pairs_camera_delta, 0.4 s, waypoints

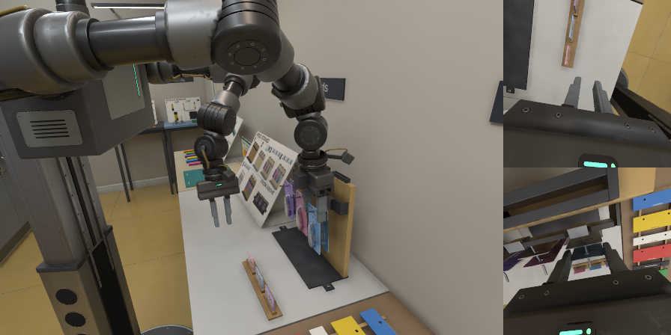R 160 110 673, 12 92 37, 29 32 -90, 57. L -81 150 739, 13 99 10, -95 16 -29, 24. Base. Camera 543, -5 -94 -34

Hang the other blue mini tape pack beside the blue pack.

R: position x=+6 y=+0 z=+2 rotation rx=+0.2 ry=+0.2 rz=-0.6 grip=-4 | L: position x=+0 y=+0 z=+0 | base forward=+0 left=+0 turn_left=+0.0
